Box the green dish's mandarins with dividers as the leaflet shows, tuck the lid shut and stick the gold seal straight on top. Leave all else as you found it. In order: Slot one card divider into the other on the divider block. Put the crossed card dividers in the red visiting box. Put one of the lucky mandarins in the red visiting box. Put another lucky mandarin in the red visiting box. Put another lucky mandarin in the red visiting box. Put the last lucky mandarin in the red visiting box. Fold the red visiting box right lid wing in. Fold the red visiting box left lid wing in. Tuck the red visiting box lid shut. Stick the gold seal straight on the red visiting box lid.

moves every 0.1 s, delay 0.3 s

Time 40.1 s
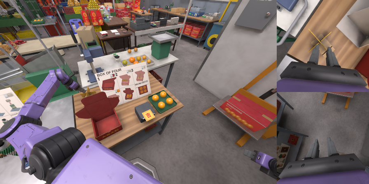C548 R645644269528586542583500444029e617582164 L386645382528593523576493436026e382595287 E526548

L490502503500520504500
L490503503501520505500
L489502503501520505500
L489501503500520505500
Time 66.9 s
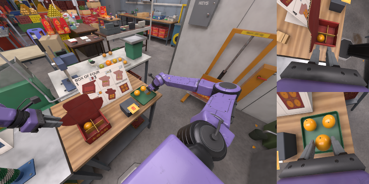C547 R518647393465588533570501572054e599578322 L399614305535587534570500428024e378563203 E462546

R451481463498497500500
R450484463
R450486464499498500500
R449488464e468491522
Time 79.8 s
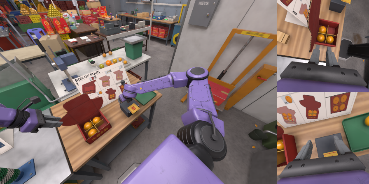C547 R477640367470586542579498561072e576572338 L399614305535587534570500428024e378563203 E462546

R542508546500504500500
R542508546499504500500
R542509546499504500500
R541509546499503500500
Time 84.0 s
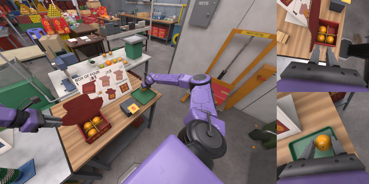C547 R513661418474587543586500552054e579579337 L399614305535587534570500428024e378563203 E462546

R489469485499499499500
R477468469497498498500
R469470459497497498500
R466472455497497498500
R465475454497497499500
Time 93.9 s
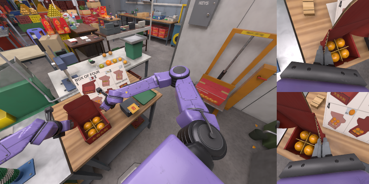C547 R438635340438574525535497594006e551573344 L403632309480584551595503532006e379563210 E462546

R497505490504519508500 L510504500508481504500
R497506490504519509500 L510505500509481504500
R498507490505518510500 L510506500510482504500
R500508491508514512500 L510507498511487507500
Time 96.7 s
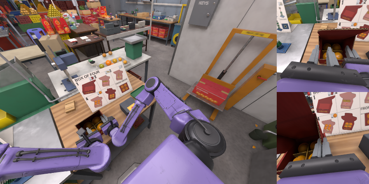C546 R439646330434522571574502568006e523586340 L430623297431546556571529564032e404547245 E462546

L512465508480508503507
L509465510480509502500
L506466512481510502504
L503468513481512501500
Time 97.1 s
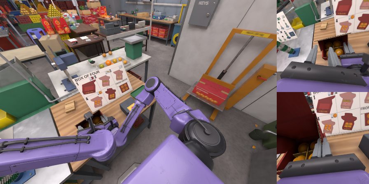C546 R439646330434522571574502568006e523586340 L436610299432555548573549548044e406540241 E462546

L500471515482513500500
L495475518482513499500
L490481521483514499500
L486489522484515498500
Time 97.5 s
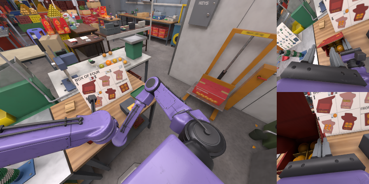C547 R439646330434522571574502568006e523586340 L438598303437565542577560524047e406535237 E462546

L483497521485516498500
L482506519486517498500
L482512517487518498500
L484518515487518498500
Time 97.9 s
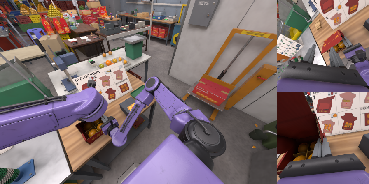C547 R439646330434523571574502568006e524586340 L434592311445575537580561496047e403536235 E462546

L486522512488519498500
L489525509489519498500
L492527506490520498500
L494528505490520498500
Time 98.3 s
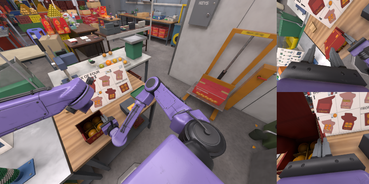C547 R439646330434523571574502568006e524586340 L428596317455582534577556468047e399541234 E462546

L496528502491519498500
L503525496494513499500
L510521489
L514520486
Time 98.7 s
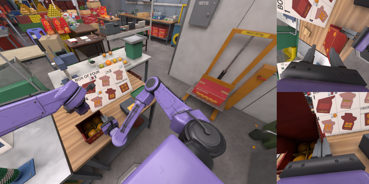C547 R439646330434523571574502568006e524586340 L425605319464587533568549446047e396545234 E462546

L513522486
R499499500 L510526489
L506529493
L502530498
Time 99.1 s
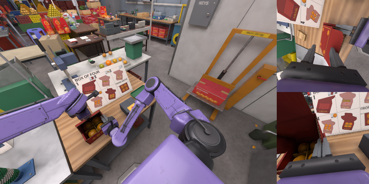C547 R439646330434523571574502568006e524586340 L428614316468589533562546436047e394549234 E462546

L498529502e497518507
L498523502
L499515501
hold
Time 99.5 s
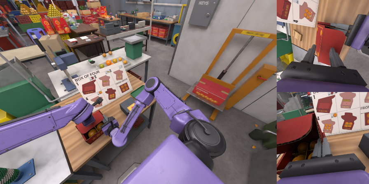C547 R439646330434523571574502568006e524586340 L430624314468589533562546436047e393554236 E462546

hold
hold
R500499500500500501510
R500499500500500501509 L499502500
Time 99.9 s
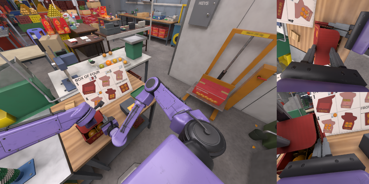C547 R439647330434523571574502568006e523586340 L429629315468589533562545436048e393557237 E462546

hold
hold
R502500498
R512496486
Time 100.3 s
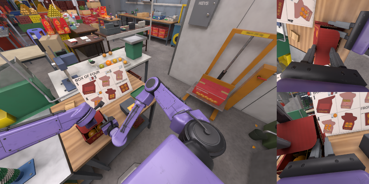C546 R439646330434522571574503568015e523586341 L429629315469589533562545436048e393557237 E462546

R524492477
R530491486 L498502501
R527493507500499499500 L498504501
R515498528500493497500 L498507501
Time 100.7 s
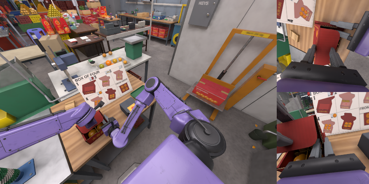C547 R443645326433522571573503568015e523585340 L430630315469589532562545436048e393557237 E462546

R503504538498487494500 L499509501
R494505541497482493500 L499507500
R488502538497480492500 L499504500
R484497534497479492500
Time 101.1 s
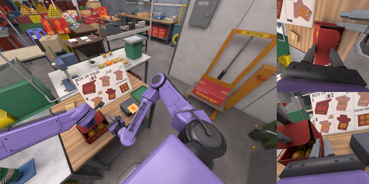C546 R449644332429525566568500573015e536580344 L429631315469589532562545436048e393558238 E462546

R479493529497479492500
R476490524497479492500
R473488520498478493500
R472488516499478493500
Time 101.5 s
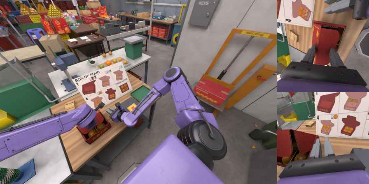C546 R444643345418534546548498588015e550572344 L429632315469589533562545436048e393558238 E462546

R471488513500479493500
R470490508500479492500
R469491505500479492500
R469494502500479492500
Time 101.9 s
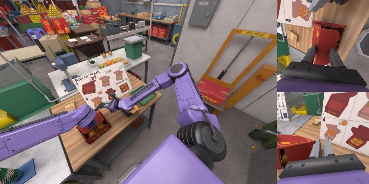C547 R434639352412542522522496597015e550567344 L429632315469589532562545436048e393558238 E462546

R470497500500479493500
R472502497500479493500
R474506495501479493500
R476511492501479493500
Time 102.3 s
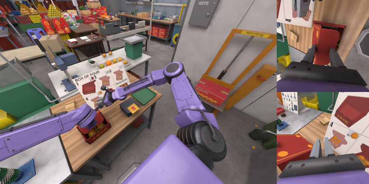C546 R423636353414551499495495600015e543569344 L429632315469589532562545436048e393558238 E462546

R478516490501479493500
R483520489502479493500
R486523488502480493500
R490525488502480493500
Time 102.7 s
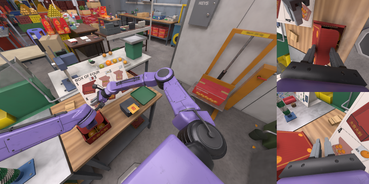C547 R414640350422558477469496595015e532577343 L429632315469589532562545436048e393558238 E462546

R492527488502480492500
R495527488502480492500
R497527488502481492500 L499501500
R503523488502487495500 L500505499
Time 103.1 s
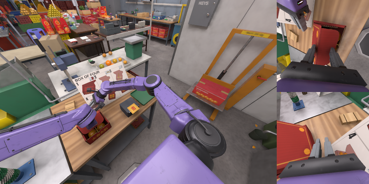C547 R409649346436566460445497583015e517584338 L429632315469589532562545436048e393558238 E462546

R507517488 L501510498
R508509492 L502515498
R505504496500500500500 L503517498
L502518499
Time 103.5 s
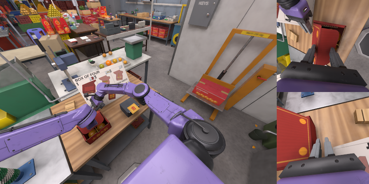C546 R410657342449571451431500572015e508590332 L430633315469589533562545436048e393559238 E462546

L501518499
L500517499
L500516499
L500515499
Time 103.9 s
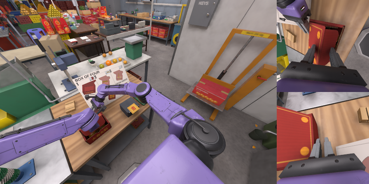C546 R411658341449570451430500572015e509589333 L431639314469589532562545436048e393562239 E462546

L500513500
L500509500
hold
hold
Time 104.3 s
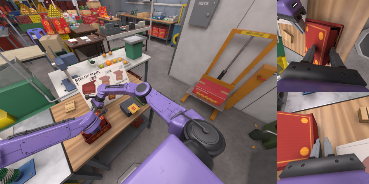C546 R411658341449570451430500572015e509589333 L431644313469589533562545436049e393564240 E462546

hold
L504505496500500500522
L507509492
L509513491
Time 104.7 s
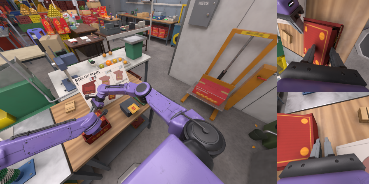C546 R411658341449570451430500572015e509589333 L431645313468589533562545436048e393565241 E462546

L507515493
L506518494
L507523493
L507527492
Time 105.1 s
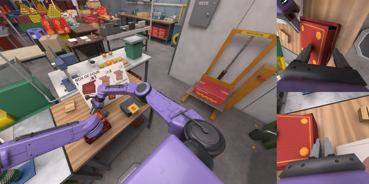C546 R411658340449571451430500572015e510589333 L433648311467588534562547437072e394566242 E462546

L507530492
R500501502 L500501502500500500500
hold
R500501502
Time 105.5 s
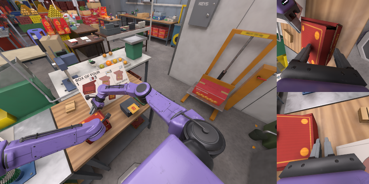C546 R411659341449571451431500572015e509590334 L433649312463584539560554440077e395566244 E462546

L500502500496500496505
hold
L500499500498500498494
L500497500
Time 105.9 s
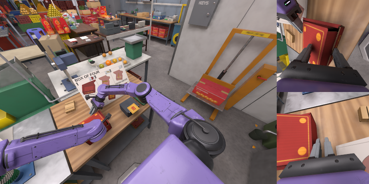C547 R411658341449570451431500572015e509589333 L433649311463584538559554440076e395565243 E462546

L500495500
hold
hold
hold
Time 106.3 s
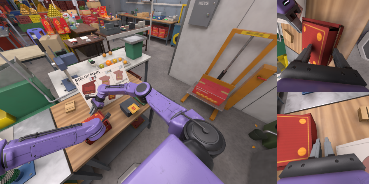C547 R411658341449571451431500572015e510589333 L433648311464586537560552439070e395565242 E462546

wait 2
L500495501
L499491501
L496491504
L494495506
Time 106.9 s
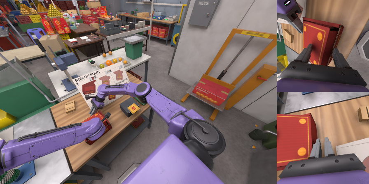C547 R411659341449571451431500572015e510589333 L433647311464586537560551439070e395564242 E462546

L494496506
L495495505
L497494503
L499493501
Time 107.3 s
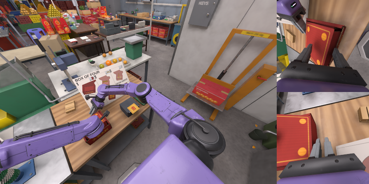C546 R411658341449571451431500572015e510589333 L432645313464586537560551439070e395563242 E462546

L503495496
L507498492
L507501493
L505501496
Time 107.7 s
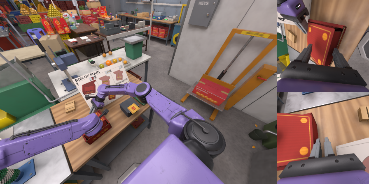C547 R411659341449571451431500572015e510589333 L431642313464586537560551439070e394562241 E462546

hold
hold
hold
L497492502498500497500
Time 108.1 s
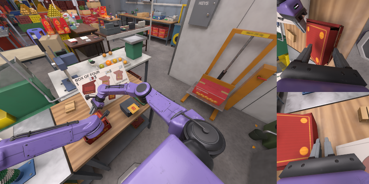C547 R411659341449571451431500572015e510590333 L433643312464586537560551439070e395562241 E462546

L494484505495499495500
L492484507
L492491507497499498500
L494497506
L495497505
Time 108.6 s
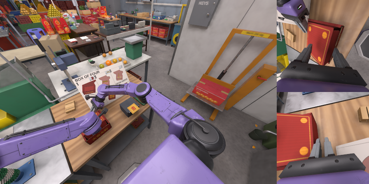C547 R411659341449571451431500572015e510590333 L431638313468589533563546438070e394560240 E462546

L497495503
L496492503
L496488504
L495486505
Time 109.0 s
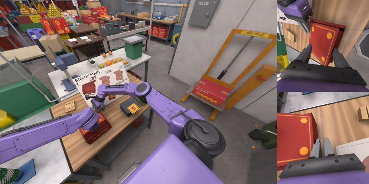C547 R411658341449571451431500572015e510589333 L430637314468589532563545437070e394560239 E462546

L494485506
L493485507
L491485509
L491486509
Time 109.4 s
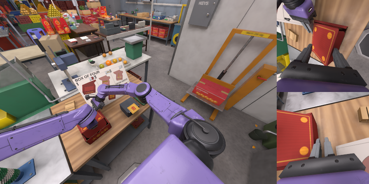C546 R411658341449571451431500572015e509590333 L428632316468589532563545437070e393558238 E462546

L491487509
L491488509
L495489504
L502491497501500501492
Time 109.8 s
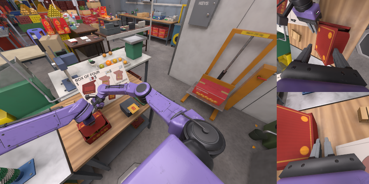C546 R411658341449571451431500572015e509590333 L426627318469590531563544437070e394555237 E462546

L517494483
L530498470501500500491
L538507463e501499501
L537519463500499500492
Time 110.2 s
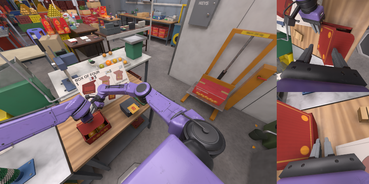C547 R411659341449571451430500572015e510590333 L427623317468589532563545437062e394553236 E462546

L532533468
L525543474
L515550484
L506551493
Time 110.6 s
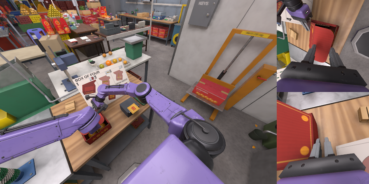C546 R411659341449571451431500572015e509590333 L439627306468589533563546438046e394553237 E462546

L501536499
L500518500500501500500
hold
L500500500
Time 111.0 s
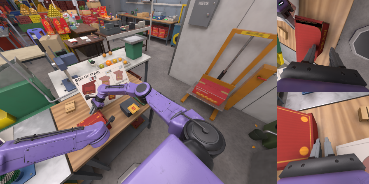C547 R411659341449571451431500572015e509590333 L444646301468589532564545438046e396562243 E462546

hold
hold
hold
L499500501
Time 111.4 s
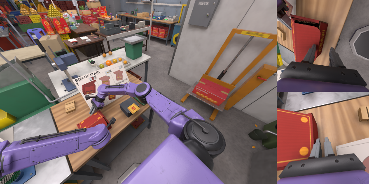C547 R411659341449571451431500572015e509590333 L444647301468589532563545437045e396563244 E462546

hold
L499500501
hold
hold
L508502490505501505504
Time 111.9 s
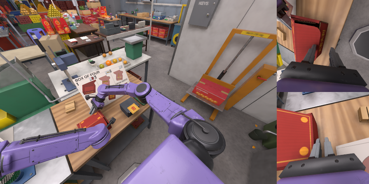C546 R411659341449571451431500572015e509590333 L444647301468589532563545437045e396563243 E462546

L515505482510501509510
L514513484514502513500
L505520494514501514500
L499517501510501510500
hold
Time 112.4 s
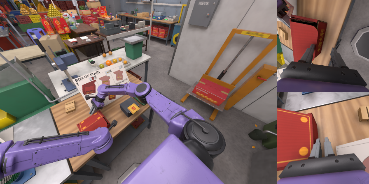C547 R411659341449571451431500572015e510590333 L447648297462584539559554440055e402561248 E462546

hold
L500500499
hold
hold
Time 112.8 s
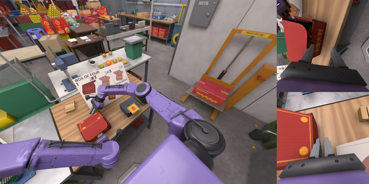C547 R411659340449570451431500572015e509590333 L447653296454574549552567447055e407562253 E462546

hold
hold
L500501499
hold
